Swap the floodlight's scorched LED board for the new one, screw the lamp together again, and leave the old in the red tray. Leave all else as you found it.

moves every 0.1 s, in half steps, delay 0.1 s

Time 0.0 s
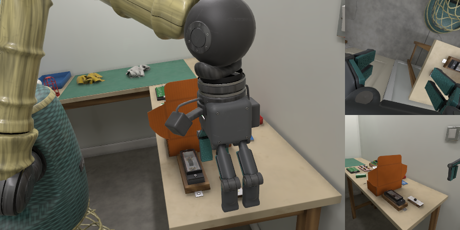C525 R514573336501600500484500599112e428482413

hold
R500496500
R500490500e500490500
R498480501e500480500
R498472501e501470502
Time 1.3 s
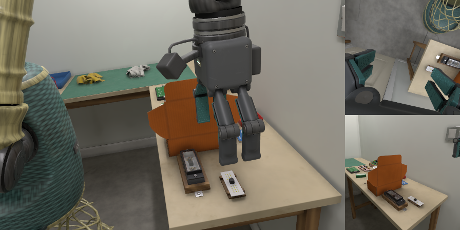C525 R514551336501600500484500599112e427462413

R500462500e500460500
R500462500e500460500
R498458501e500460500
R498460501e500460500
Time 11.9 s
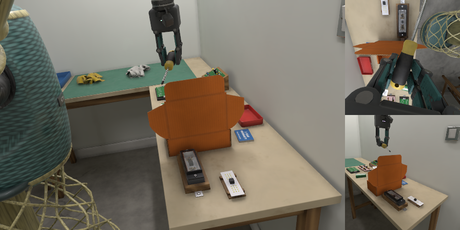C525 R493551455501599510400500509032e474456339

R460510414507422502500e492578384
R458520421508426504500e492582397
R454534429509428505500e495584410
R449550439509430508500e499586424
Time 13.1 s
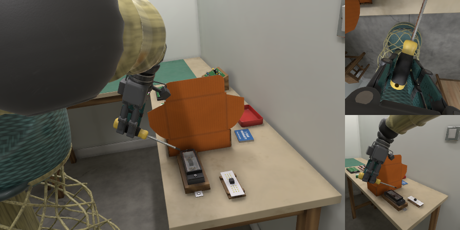C525 R458589418457590505488500401032e478506297

R487580480499458534500e547566537
R517558492497476535500
R540534502496492531500
R546518507496500518500
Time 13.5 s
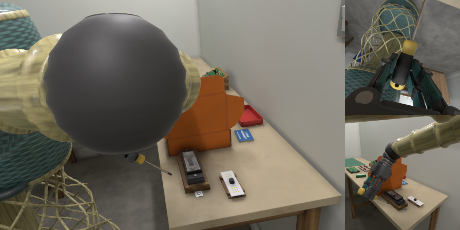C525 R457604414436576491514500401032e487520304

R542514508498500507500
R541510506500500500500
R541504506502500496500e504502505
R541486506502500486500e496486495
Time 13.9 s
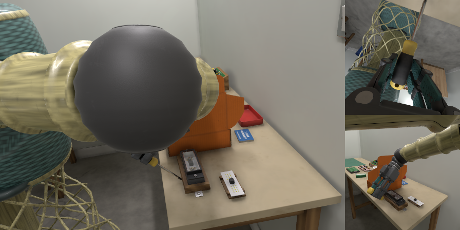C525 R467607415431572491514500401032e491523309

R546476507503500472500
R550476509506500462500
R546482507506500459500
R542486505506500459500
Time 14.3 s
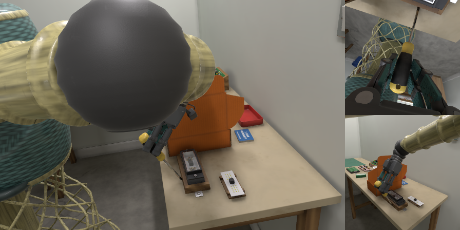C525 R475602417447584492514499401032e489518308

R539488507507500461500e482472484
R539490507509500460500e481480482
R538494506506500459500e484480487
R539496505506502459500
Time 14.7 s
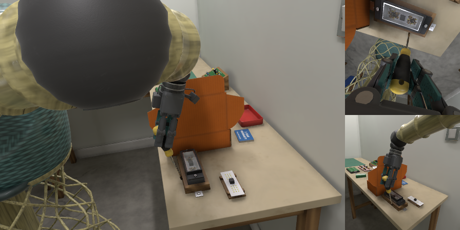C525 R483598418473596496514500401031e485510305

R541498506506502462500
R531496506505500471500
R519494505502500480500
R510496503501500489500
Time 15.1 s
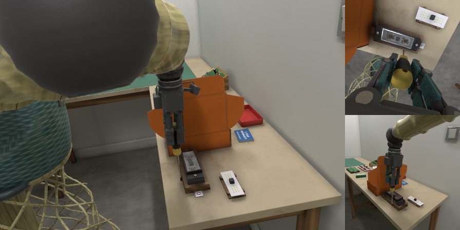C525 R491598419497600500514500401031e483507304

hold
R500500500500500497500
hold
R498498501500500500490
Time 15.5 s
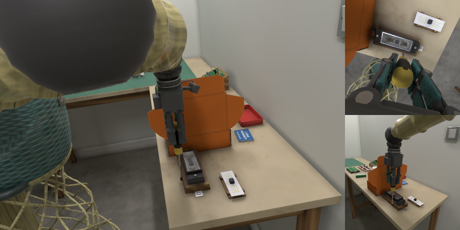C525 R492598419500600500513500401031e483506303

R501498502500500500500
R500498500
R496490501
R493474501e493494495
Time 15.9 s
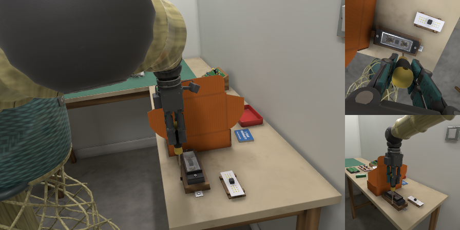C525 R492597419500600500513500401031e483506303

R494450499e487482493
R497432500500502500500e481472489
R500432500500518500500e481468492
R503442498498540501500e483470495
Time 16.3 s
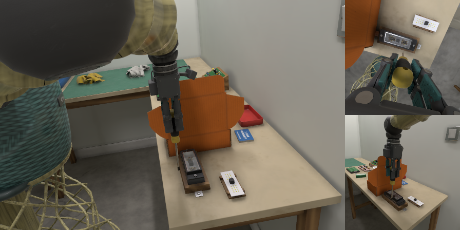C525 R491586419500600501511501401031e480502301

R505466496498566501500e489476499
R506490495500588500500e492482499
R506500495500596500500e493486498
R506500495501598502500
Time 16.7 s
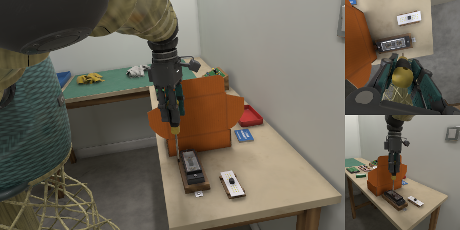C525 R492580418500600500457500410031e477496301

R508500497501598502500
R508500494500598500500e492482499
R506498495500598500500e493486501
R506498495500596500500e493484501
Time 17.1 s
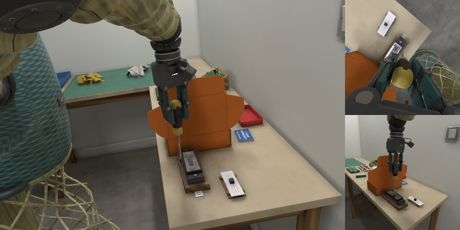C525 R494580416500600500407500464031e475493301

R508498494501598502500e491484502
R508500494501598502500e491482502
R506498495500598500500e492480503
R506500495500598500500e492480506
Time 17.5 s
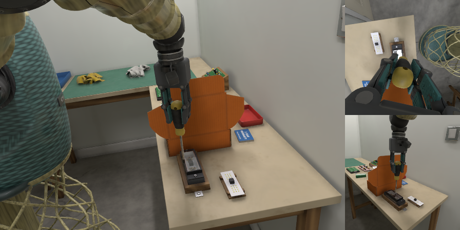C525 R495580415500600500407500537031e473489301

R508500497500598500500e492480506
R506498495501598502500e491480505
R506498495501598502500e491478505
R506498495501598502500e491480505
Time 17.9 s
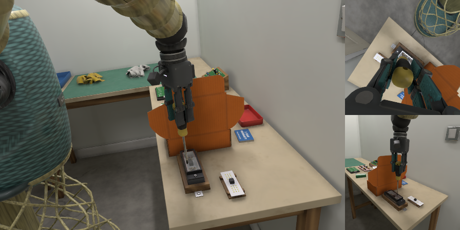C525 R497580414500600500458500591031e471485302

R508500494500598500500e491476507
R508498494500598500500e489474509
R506498495500598503500e490474510
R506498495501598502500e490474510
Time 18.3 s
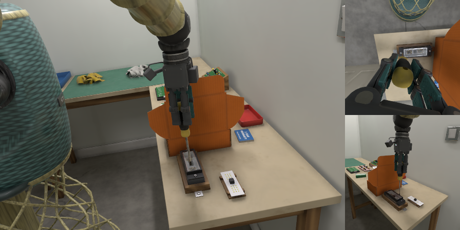C525 R499580412500600500532500595031e469479303

R506500495500598500500e490474510
R506500495500598500500e489472512
R506498495500598500500e488470514
R506498495500594500500e488470514
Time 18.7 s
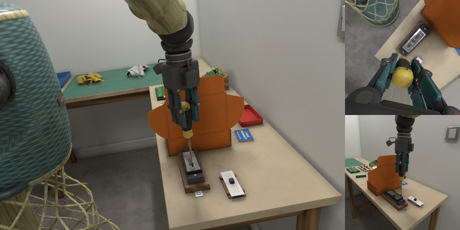C525 R500580411500600500588500547031e467474306

R506502495500580500500e491474515
R505502496500564500500
R503506500501550502500e487446541
R500514500501532502500e482426565
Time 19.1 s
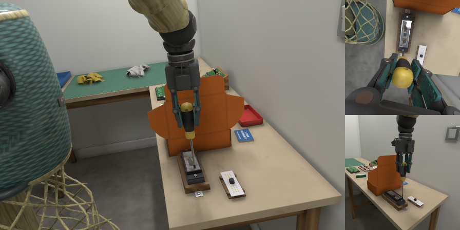C525 R502581409500600501599500487031e464464312

R498516501500516500500e486436562
R498510501e495468535
Re499492511
hold
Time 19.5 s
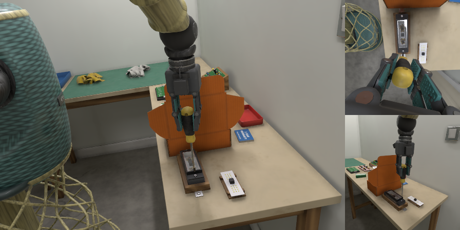C525 R502583410500600500598500480031e462455320

hold
hold
hold
R498498501
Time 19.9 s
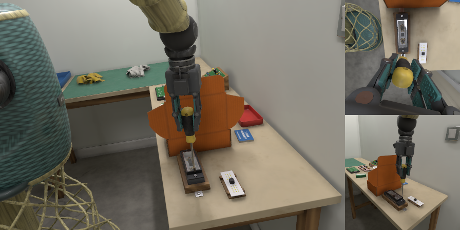C525 R502583410500600500598500480031e462455320

R500498503
R500498503
hold
hold
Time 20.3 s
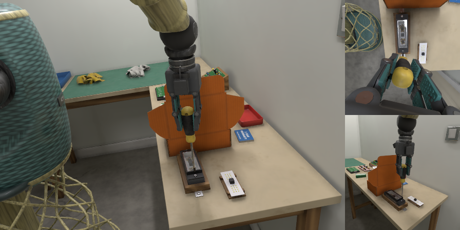C525 R502583410500600500598500480031e462455320

hold
R500500503
R499504506
R499506506e503492520
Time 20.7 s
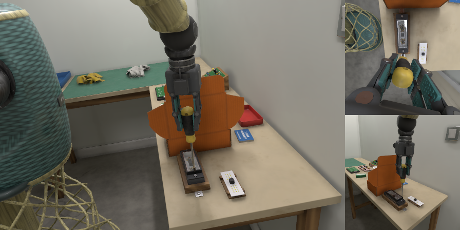C525 R502583410500600501598500480031e462455320

R499508506
R499508506500502500500
R501508502
R500508500e502494516
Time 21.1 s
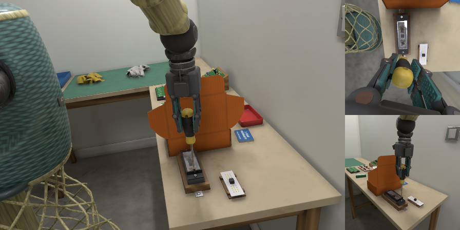C525 R502585411500600500598500479031e463454324

R498510501
R498508501
R500508500
R500510500e504494515
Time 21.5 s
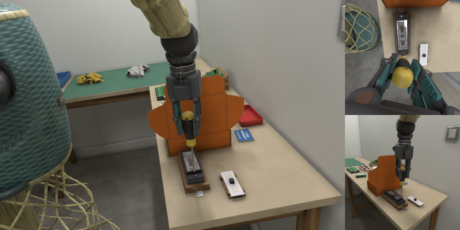C525 R502587411500600500598500479031e464453326

R498510501e503492520
R498500501e502502499
hold
hold
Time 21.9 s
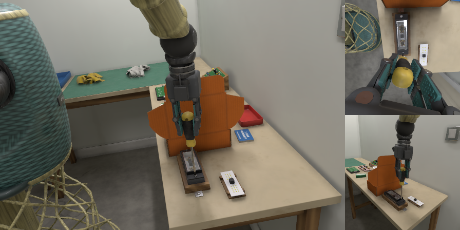C525 R502588411500600500598500479031e464452327

hold
hold
hold
hold
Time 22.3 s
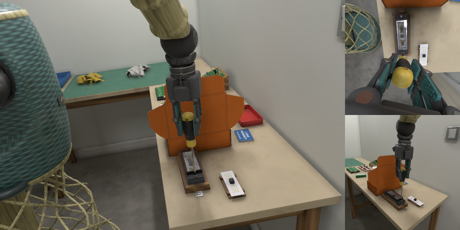C525 R502588411501600501598500479031e464453326

R500502500
R498504501498494501500
R498506501497482500500
R497506500498468501500
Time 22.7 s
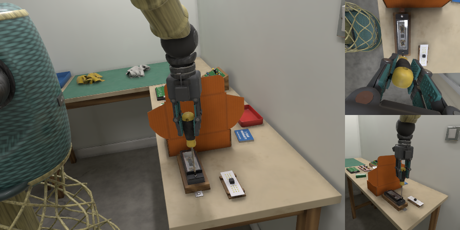C525 R502588411500600500599500483031e464453327

R498506497500450500500
R498506497500436500500
R498504497498430501500
R499504498498430501500
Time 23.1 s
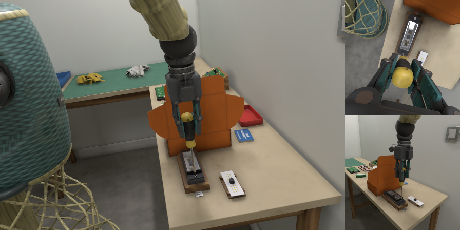C525 R501588411501600500597499523031e465456323

R498504497498432501500
R498504497500432500500
R499504496500430500500
R500504497498430501500
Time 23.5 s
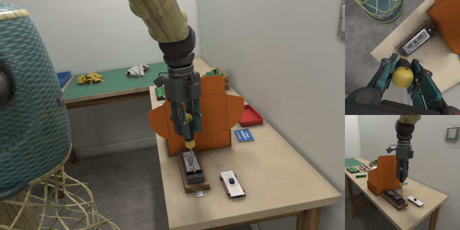C525 R501588410501600501567499574031e466461317

R500504497498432501500
R499506496498432501500
R499504496498430501500
R500504497498432501500
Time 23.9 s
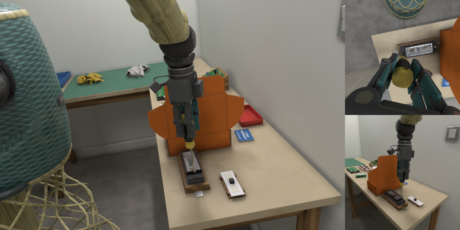C525 R501588410501600501528499596031e467465314

R502504496498432501500
R500506497498430501500
R502504499497430500500
R502506499497432500500
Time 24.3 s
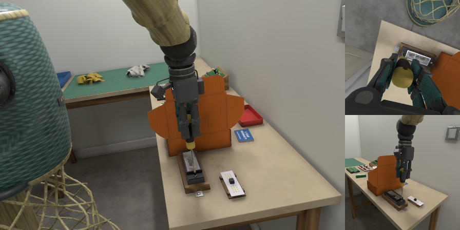C525 R501588409501600501475499597031e468469311

R503506498498432501500
R503504498498432501500
R502504499497432500500
R502506499497430500500
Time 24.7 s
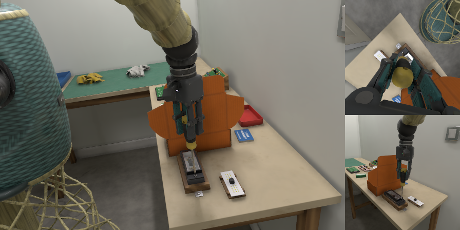C525 R502588409500600501431499572031e468472308

R502506499497430500500
R503504500497432500500
R503506500497432500500
R501506502497432500500
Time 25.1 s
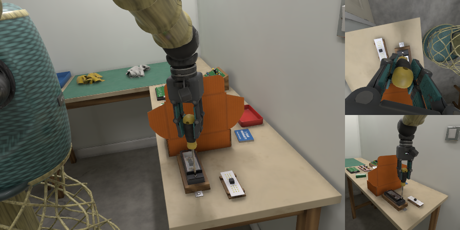C525 R503588409500600501404500527031e469475307

R500504500497432500500
R500504500498430501500
R500506500498430501500
R500506500497430500500
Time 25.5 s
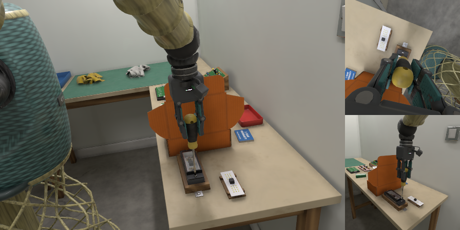C525 R503588409501600501405501469031e470478305

R498506501497432500500
R500506500497432500500
R500506500497430502500
R500506500497430502500
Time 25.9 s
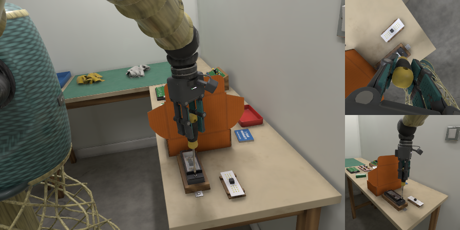C525 R503588410501600501429501430031e471480304

R498506501497432500500
R497506500497432500500
R497506500496430501500
R499506498496442501500
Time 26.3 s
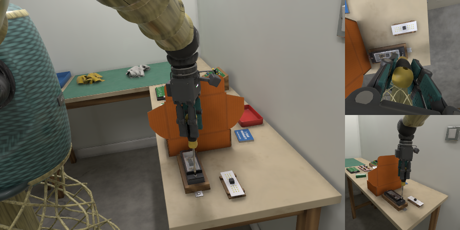C525 R503588410501600502474502404031e471482303

R499506498496470501500
hold
hold
R500494500498500501500
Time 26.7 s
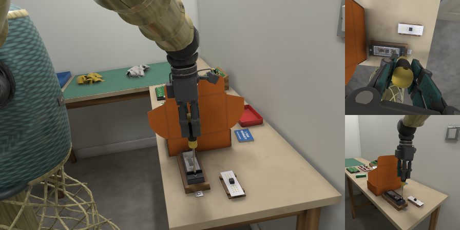C525 R503588410501600502493502400031e471483303

R499490498496500501500
R499490498
R500494503498506501500
R500498503500544500500
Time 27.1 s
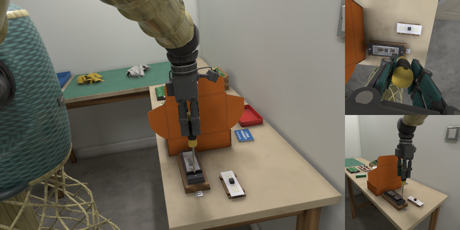C525 R503587410500600500493500400031e471482303

R500500500500584500500e496480511
R498498501501600502500
R498498501501602502500e494472515
R498498501500604500500
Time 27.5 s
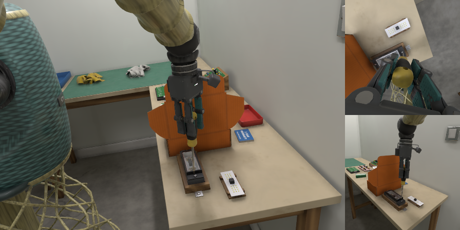C525 R503587410500600500436500423031e470478306

R500498503500604500500e492468522
R500500503500604500500
R498500501500602500500e491466525
R498498501501604502500
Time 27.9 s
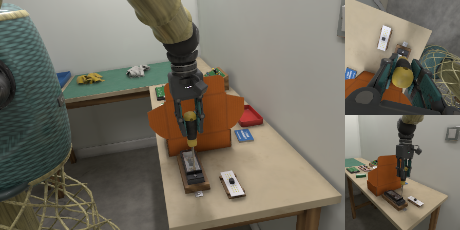C525 R503587410501600500400501492031e469470311

R498498501501604502500e491460530
R498498501498604501500
R498498501498604501500e488456540
R498498504500604500500
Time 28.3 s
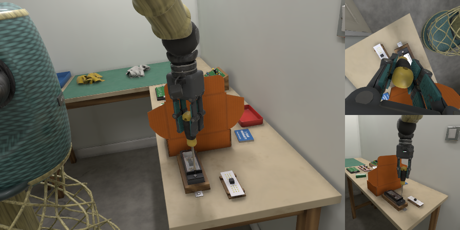C525 R503587410500600500425500566031e466461318

R498498501501602502500e484454544
R498498501501602502500e484454548
R498500501500604500500e483452556
R498500501498604501500
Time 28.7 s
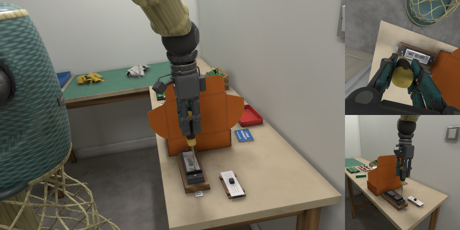C525 R502587410500600500495500600031e463451327

R497498502500604500500e477450571
R498498504500604500500
R498500501500604500500e476454580
R498498501498604501500
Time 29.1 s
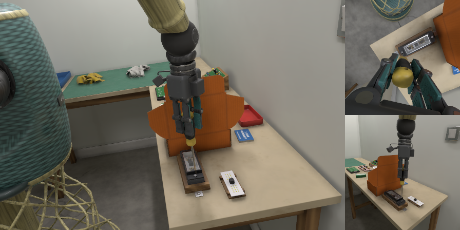C525 R502587411500600500568500573031e458439343

R498498501498602501500
R498498501500602500500e476466583
R498498501500596500500
R500500500500566500500
